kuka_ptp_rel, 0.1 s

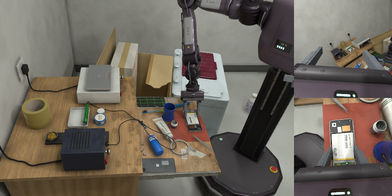R joints 64 85 -129 117 -1 -8 -128, 305 -283 710, 36 37 -86, 72 -69 0, 57. L joints 27 64 -15 128 -33 20 -126, 470 73 1195, 35 -93 -7, -86 -29 -42, 110. Torso joints 713. Camera 1239 115 1624, -61 -46 -64, -64 77 6

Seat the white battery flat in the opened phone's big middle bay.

R: PTP_REL {A1 -0.11, A2 -0.36, A3 -0.02, A4 -0.23, A5 0.20, A6 -0.06, A7 0.14}
R: GRIP(48.9)
